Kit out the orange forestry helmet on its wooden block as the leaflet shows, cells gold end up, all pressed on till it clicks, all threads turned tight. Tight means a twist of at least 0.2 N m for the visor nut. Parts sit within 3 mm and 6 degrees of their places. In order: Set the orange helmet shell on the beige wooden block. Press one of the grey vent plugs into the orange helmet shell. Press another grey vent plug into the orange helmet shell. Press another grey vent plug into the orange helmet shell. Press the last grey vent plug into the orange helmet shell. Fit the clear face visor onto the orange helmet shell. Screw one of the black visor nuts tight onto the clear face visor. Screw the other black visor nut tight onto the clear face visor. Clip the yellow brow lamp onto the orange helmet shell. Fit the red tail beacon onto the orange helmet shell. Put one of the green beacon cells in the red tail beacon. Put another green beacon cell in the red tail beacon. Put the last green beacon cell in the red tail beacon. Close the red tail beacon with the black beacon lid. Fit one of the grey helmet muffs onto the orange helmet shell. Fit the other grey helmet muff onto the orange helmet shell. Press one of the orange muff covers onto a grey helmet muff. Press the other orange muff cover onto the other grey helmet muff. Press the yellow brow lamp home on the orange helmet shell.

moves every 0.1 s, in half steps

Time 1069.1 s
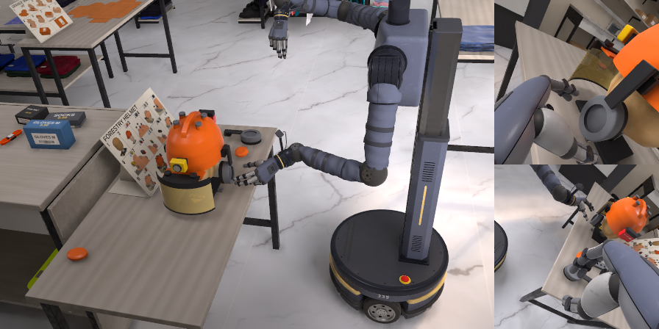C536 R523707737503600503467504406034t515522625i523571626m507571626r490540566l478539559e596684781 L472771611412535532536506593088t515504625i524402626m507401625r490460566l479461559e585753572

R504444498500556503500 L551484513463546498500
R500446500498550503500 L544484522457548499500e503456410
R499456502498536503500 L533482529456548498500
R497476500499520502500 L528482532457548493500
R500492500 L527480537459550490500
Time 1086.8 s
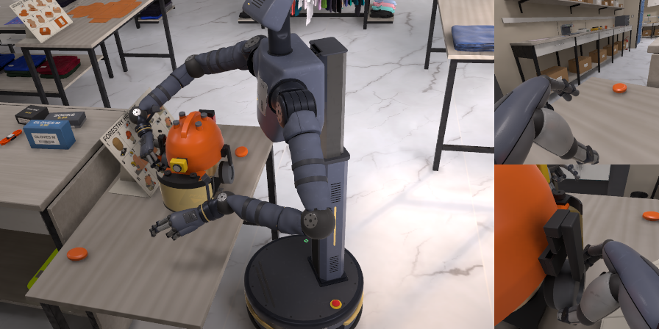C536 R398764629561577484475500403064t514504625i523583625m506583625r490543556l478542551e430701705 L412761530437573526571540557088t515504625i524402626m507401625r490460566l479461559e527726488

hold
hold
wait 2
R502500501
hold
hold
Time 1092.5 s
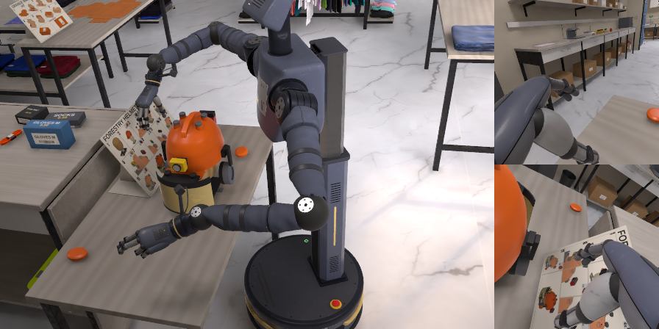C536 R389730657506600495442500419088t515495625i524598626m506599625r490540566l479539559e454678734 L397745497438573527571540557088t515504625i524402626m507401625r490460566l479461559e521706476

R506460556512512520500
R503482531508504509500
hold
R498502499501500498500
R498500499
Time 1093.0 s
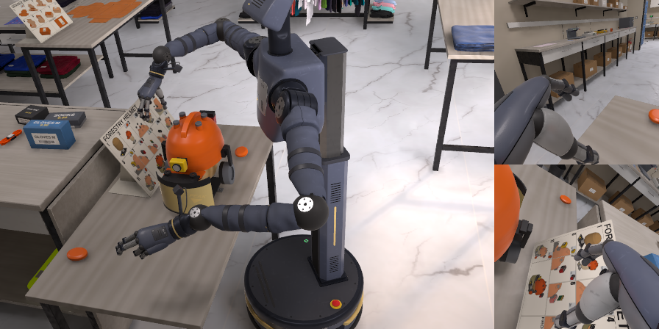C536 R389727663500600500439500421088t515495625i524598626m506599625r490540566l479539559e461676737 L397745496438574526571540557088t515504625i524402626m507401625r490460566l479461559e521706476

B500500499
B500500492
B500500478
L499500502 B500500462
B500500449
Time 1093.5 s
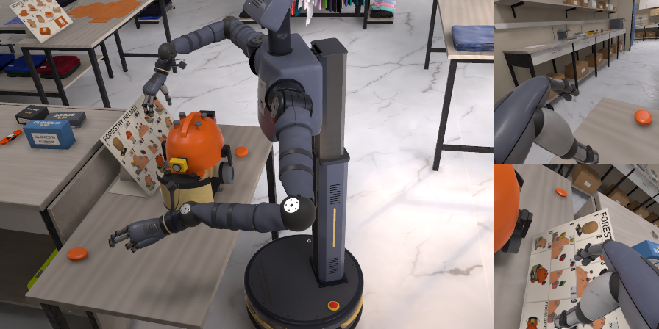C536 R394727673501600500433501426088t515495625i524598626m506599625r490540566l479539559e468676741 L388745507440573531576540552088t515504625i524402626m507401625r490460566l479461559e512706477

R501502506 L499498504 B500500439
R502500504 L499498504 B500500432
B500500429
B500500430
B500500435
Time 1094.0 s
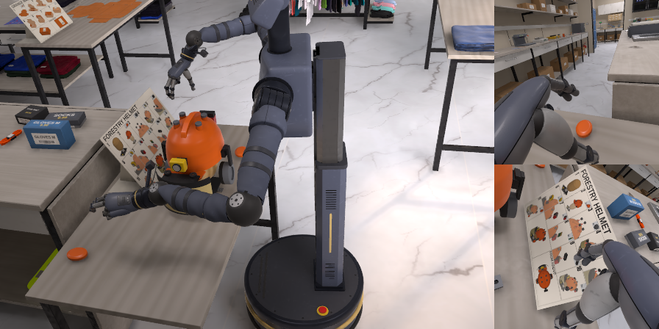C536 R414727705501600500416500446088t515495625i524598626m506599625r490540566l479539559e503676751 L366745546450574545586540530088t515504625i524402626m507401625r490460566l479461559e479706484

B500500442
B500500453
B500500467
R500500497 L501500496 B500500482
R498500496 B498500495
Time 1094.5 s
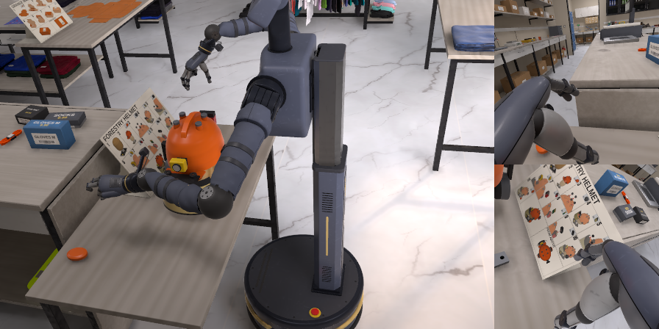C536 R428727719500600499410500457088t515495625i524598626m506599625r490540566l479539559e525676753 L359745568456574552590540519088t515504625i524402626m507401625r490460566l479461559e460706493

L501500496 B490500501
B480500502
L507496498 B470500500
B460500500
B451500500
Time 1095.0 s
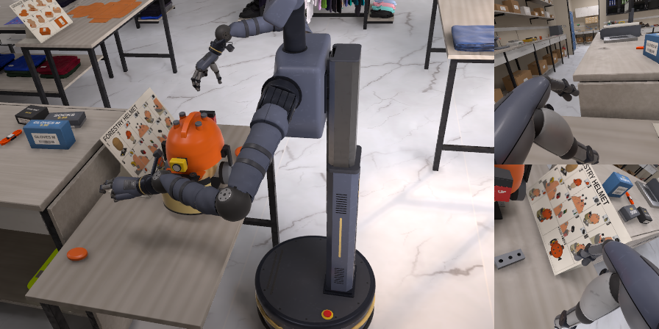C536 R442727715501600500410500457088t515495625i524598626m506599625r490540566l479539559e537676750 L374745563456574552590540519088t515504625i524402626m507401625r490460566l479461559e472706490

B444500500
B439500500
B436500500
B433500500
B433500500
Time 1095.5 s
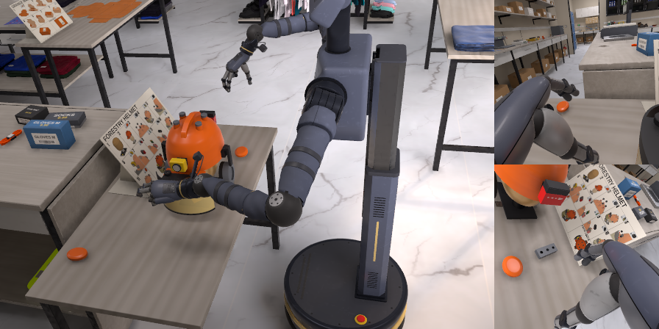C536 R476727706501600500410500457088t515495625i524598626m506599625r490540566l479539559e569676741 L407745554456574552590540519088t515504625i524402626m507401625r490460566l479461559e505706481

B434500500
B437500500
B442500500
B449500500
B457500500
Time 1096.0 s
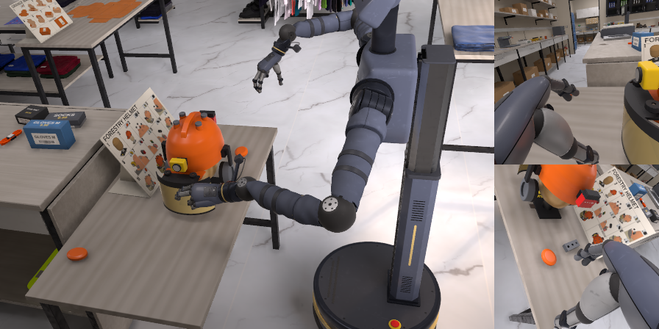C536 R507726698500600500410500457088t515495625i524598626m506599625r490540566l479539559e601676733 L438744546456573552589540519088t515504625i524402626m507401625r490460566l479461559e536706473

B465500500
B475500500
B486500500
B495500503
B500500512
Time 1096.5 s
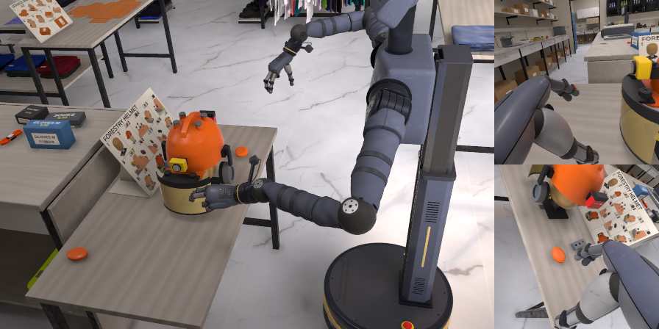C536 R515727695500600500410500456088t515495625i524598626m506599625r490540566l479539559e612676730 L447744543456573551589540520088t515504625i524402626m507401625r490460566l479461559e548706470

B501500526
R498500496 L500500497 B501500541
L502500494 B500500554
R499498494 L502500494 B500500563
L501500496 B500500569
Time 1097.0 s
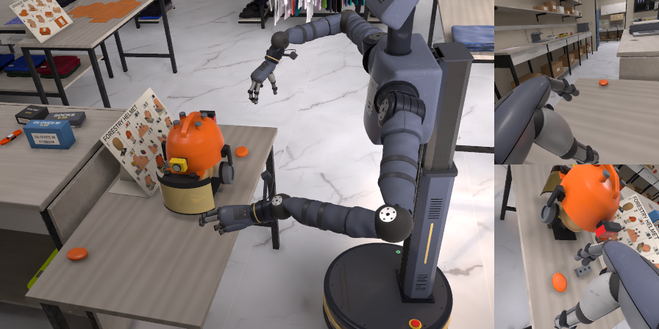C536 R496727675501600500420500440088t515495625i524598626m506599625r490540566l479539559e588677728 L458745513447574542584540536088t515504625i524402626m507401625r490460566l479461559e568706461

B500500571
B500500570
B500500565
B500500557
B500500545
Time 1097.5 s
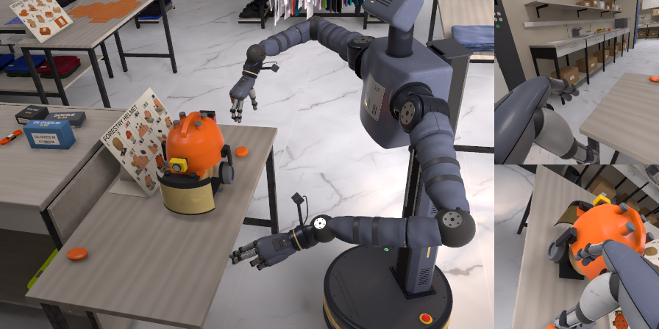C536 R479727644501600500436500423088t515495625i524598626m506599625r490540566l479539559e554677717 L481745477438573528573540555088t515504625i524402626m507401625r490460566l479461559e602706453

R500500503 B500500531
L499498504 B500500516
R501500506 L498498506
hold
L499500502
